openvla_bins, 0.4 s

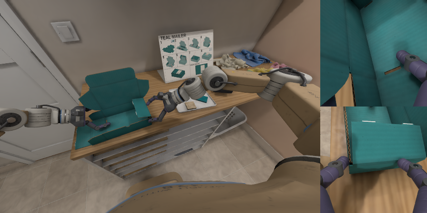R -50 25 522, -77 40 49, -17 -88 45, 74, tips 0 -46 146, 0 45 147. L -270 46 548, 75 3 67, 14 97 -20, 60, tips 0 43 144, 0 -33 146. Base. Camera 481, 0 -65 -76

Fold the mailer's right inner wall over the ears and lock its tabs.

121 129 127 143 146 93 147 128 128 128 128 128 128 128 128 128 128 128 128 161 128 128 128 128 128 128 128 128 128
